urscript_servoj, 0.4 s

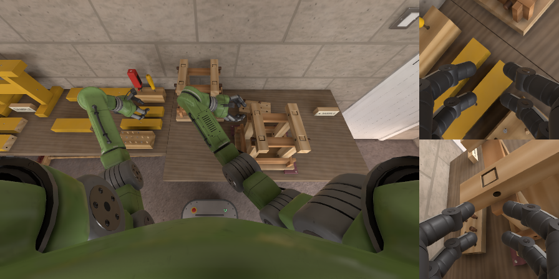R joints -34 5 48 54 4 -156 -81, 525 -137 262, 21 -83 -52, -85 11 -52, 28, tips 18 -22 146, 18 22 147, -18 21 146, -18 -22 147. L joints 29 -14 75 44 59 -102 43, 583 341 200, 50 -25 -83, -73 -63 -25, 27, tips 19 21 147, 18 -21 147, -18 -21 147, -18 21 147. Torso joints 791. Base. Head 0 63. Camera 97 2 818, 45 0 -89, 0 -100 0
servoj([-0.6000, 0.0883, 0.8389, 0.9450, 0.0711, -2.7253, -1.4117]) # right
rq_move(199) # right
set_thumb([0.018, -0.022, 0.146]) # right
set_index([0.018, 0.022, 0.147]) # right
set_middle([-0.018, 0.021, 0.146]) # right
set_ring([-0.018, -0.022, 0.147]) # right
servoj([0.5009, -0.2434, 1.3147, 0.7640, 1.0380, -1.7880, 0.7423]) # left
rq_move(201) # left
set_thumb([0.019, 0.021, 0.147]) # left
set_index([0.018, -0.021, 0.147]) # left
set_middle([-0.018, -0.021, 0.147]) # left
set_ring([-0.018, 0.021, 0.147]) # left
set_torso([0.791])
set_base([0.000, 0.000, 0.0000])
set_head([-0.0001, 1.0998])

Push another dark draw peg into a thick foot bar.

servoj([-0.3871, 0.2712, 0.8063, 0.9075, 0.1826, -2.4821, -1.5212]) # right
servoj([0.5008, -0.2456, 1.3167, 0.7656, 1.0383, -1.7890, 0.7439]) # left
set_thumb([0.019, 0.022, 0.147]) # left
set_index([0.018, -0.020, 0.147]) # left
set_ring([-0.018, 0.020, 0.146]) # left
set_base([0.000, 0.000, -0.0001])
